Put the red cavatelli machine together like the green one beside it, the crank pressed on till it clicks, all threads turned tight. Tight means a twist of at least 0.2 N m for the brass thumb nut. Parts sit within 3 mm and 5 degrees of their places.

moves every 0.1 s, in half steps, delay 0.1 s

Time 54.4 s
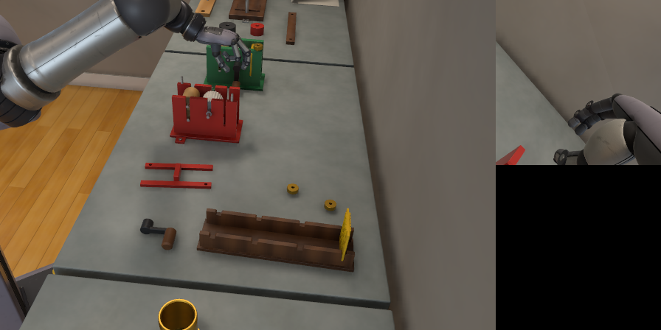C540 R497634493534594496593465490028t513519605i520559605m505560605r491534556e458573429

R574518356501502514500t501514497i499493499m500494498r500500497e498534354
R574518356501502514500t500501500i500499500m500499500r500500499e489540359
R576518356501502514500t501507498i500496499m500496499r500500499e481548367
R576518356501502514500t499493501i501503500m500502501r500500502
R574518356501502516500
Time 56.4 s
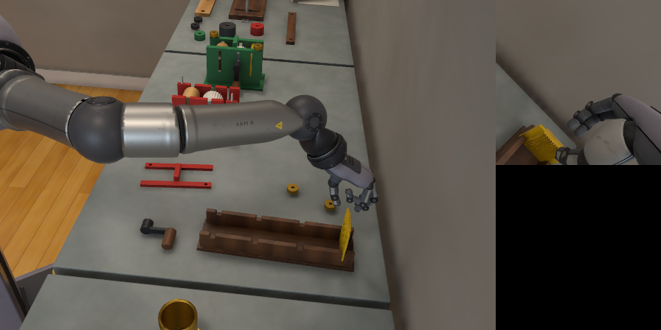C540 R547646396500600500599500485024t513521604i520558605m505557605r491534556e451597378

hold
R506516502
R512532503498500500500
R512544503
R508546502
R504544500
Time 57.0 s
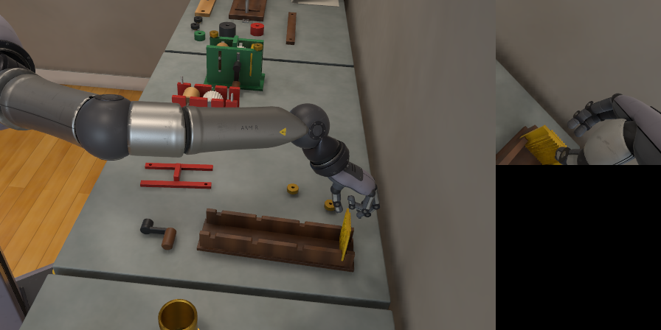C540 R549651396500600500599500485024t513521604i520558605m505557605r491534556e453597380

R500538500
R498526502
R498512502
hold
hold
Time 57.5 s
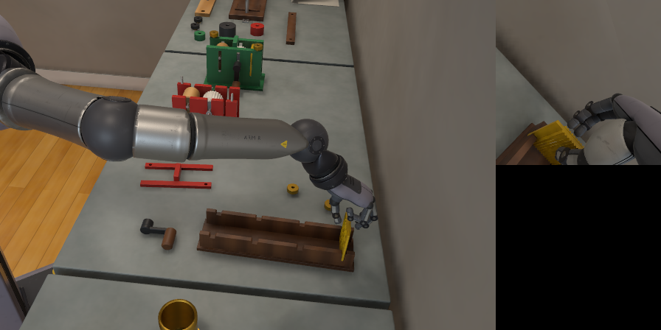C540 R549657396500600500599500485024t513521604i520558605m505557605r491534556e454598381

hold
Rt500505500i500495500m500496500
hold
Rt500505500i500495500m500496500
Rt500505500i500495500m500496500
Rt500504500i500495500m500496500
Rt500504500i500495500m500496500
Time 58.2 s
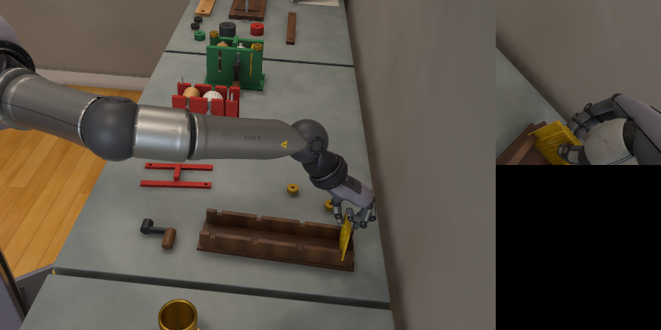C540 R549657396500600500599500485013t513527605i520552605m505553605r491534556e454598381

Rt500504500i500495500m500495500
Rt500500499i500499500m500495500
Rt500502499i500498499m501500500
Rt500507498i499497499m500499499r500500499
Rt501512497i499495498m500498498r500500497
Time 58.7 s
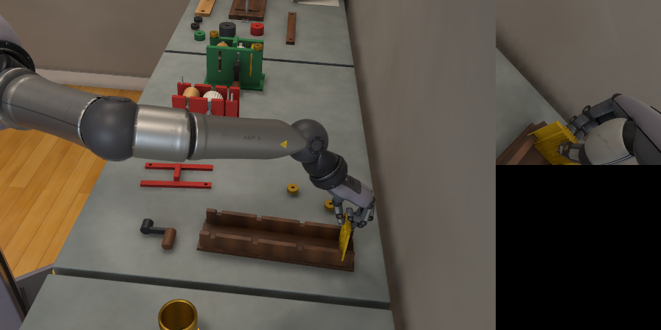C540 R549657396500600500599500485008t513528605i520548606m505548606r491534556e454598381

Rt501511497
R498488502t501509497m500496498
R498468502r500500498
R498448502r500500498
R496436504r500500498
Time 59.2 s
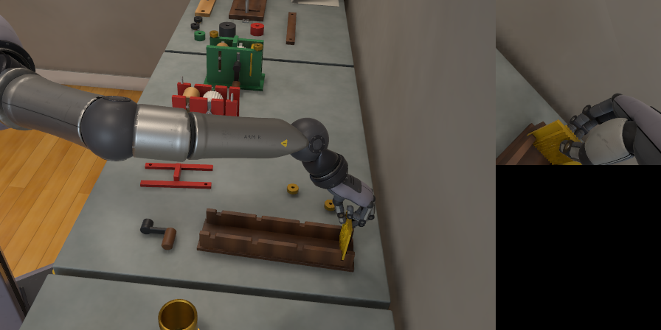C540 R550656396500600500599500485006t513530604i520548605m506549605r491534553e454598381

R487430517
R476430539r500500498e485486487
R461430564e485486485
R447432587500498500500
R436432605r500501498
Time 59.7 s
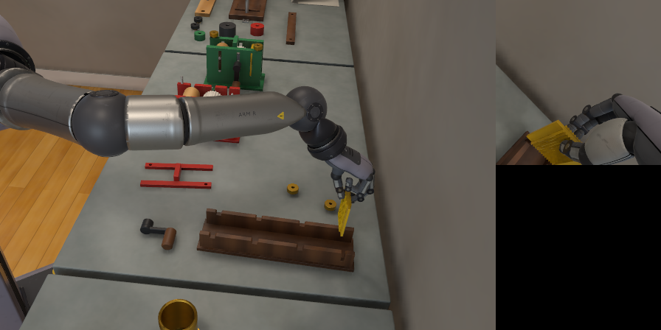C540 R547643401500600500599500485006t513530604i520548605m506549605r491534550e452595379

R430434619
R425436626
R423436630500498502500
R421436632r500501499e504456530
R419436632
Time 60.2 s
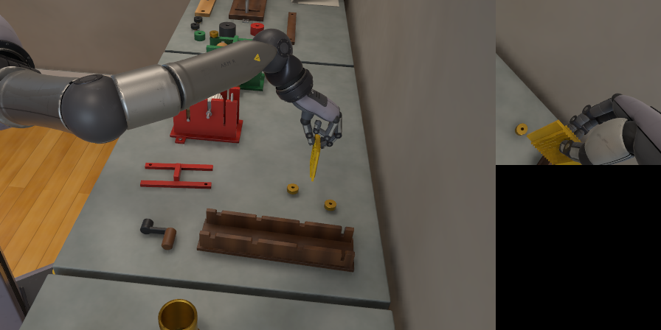C540 R533630424500600500599500486006t513530604i520548605m506549605r491535548e450588380

R419436632500498500500
R421436632
R421436632500498500500
R421438632e502438576
R419436632500498500500e500442582
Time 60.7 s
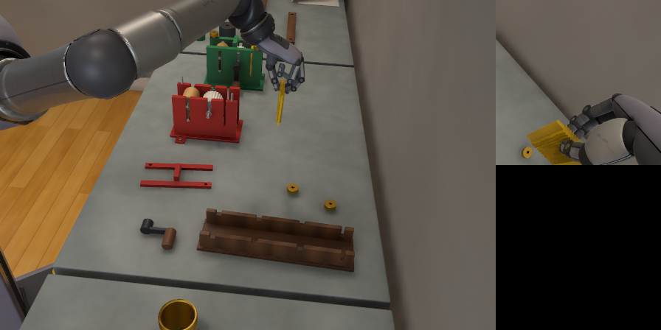C540 R518617450500600500599500487006t513530604i520548605m506549605r491536547e451576390

R419438634e495444588
R419442634502496500500e493448596
R421452634e491454600
R425480624
R434520609
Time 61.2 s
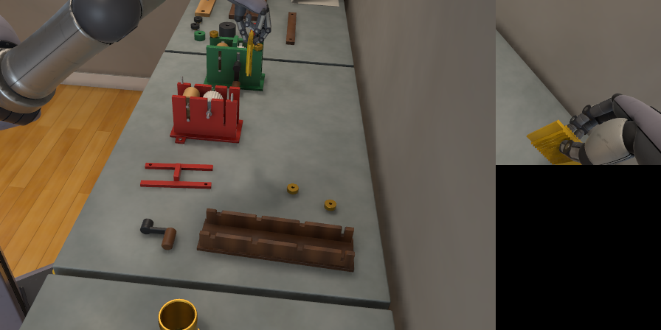C540 R502605477500600500599500489006t513530604i520548605m506549605r491536547e450565409

R448560585500498502500
R463586558e513512549
R476598537e520522533
R487602521e523526521
R491596512e521524517
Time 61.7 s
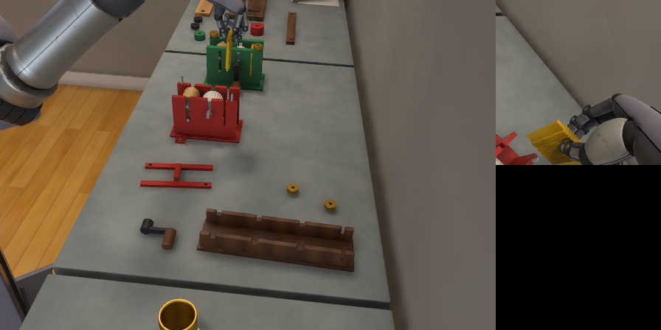C540 R492616494499600500599500490006t513530604i520548605m506549605r491536547e451564422

R494586506e517522513
R496564502e514518509
hold
R498516500t502509498m499496498
hold
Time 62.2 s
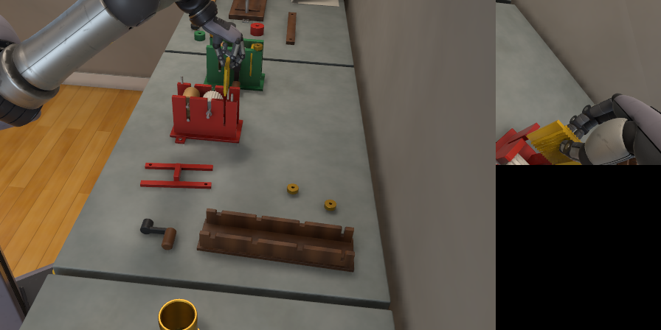C540 R491632495499600500599501490006t513530604i520548605m506549605r491536547e455568425

hold
hold
hold
R496498502500502498500
R496500502
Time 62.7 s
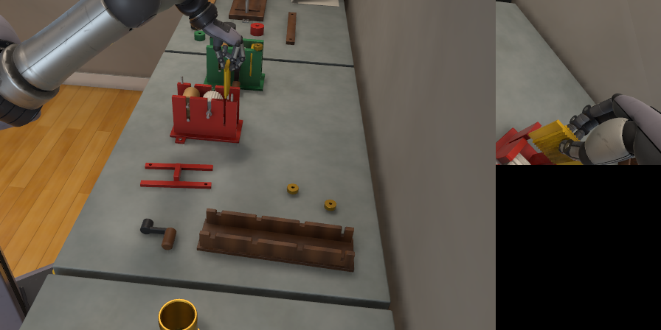C540 R491633495499600500599501490006t513530605i520548605m505549605r491536547e455568425

R496502502498504498500
R496504502498504498500
R498506502
R498508502
R498510502
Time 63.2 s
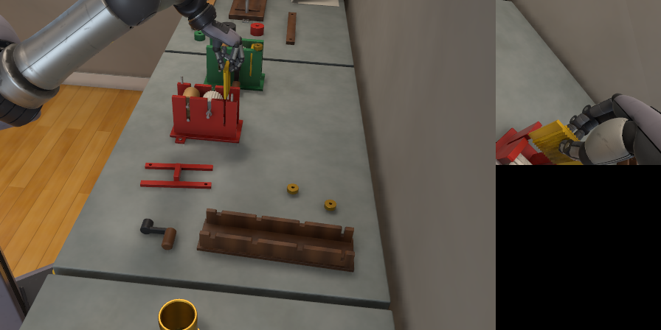C540 R491634495501600499599499488006t513530605i520548605m505549605r491536547e455568426

R498512502
R498512500
R498510500
R498506500
hold
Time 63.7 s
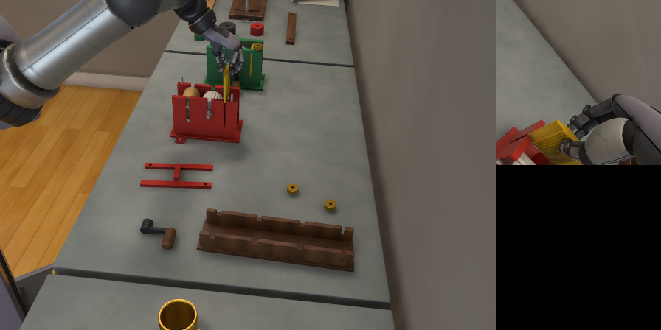C540 R491636495501600499599499488006t513530605i520548605m505549605r491536547e455569427

hold
hold
R498512502
R496524502
R496534502
R498538500
